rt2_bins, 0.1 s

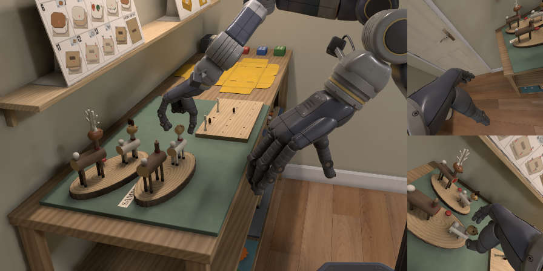R 594 -22 122, 3 -1 -100, 94 -34 4, 48, tips 15 15 124, 24 78 125, 7 78 125, -10 40 65, -22 40 58. L 374 381 233, 0 0 -100, -99 -17 0, 96, tips 15 12 123, 21 -106 124, 4 -106 125, -13 -107 122, -28 -104 102. Base. Camera 475 897 565, 5 -89 -45, -100 -4 -3

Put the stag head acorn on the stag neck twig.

0 128 128 133 128 128 128 127 128 128 128 128 128 128 128 128 128 128 128 128 128 128 128 128 128 128 128 128 128 0 128 128 128 128 128 128 128 128 128 128 128 128 128 128 128 128 128 128
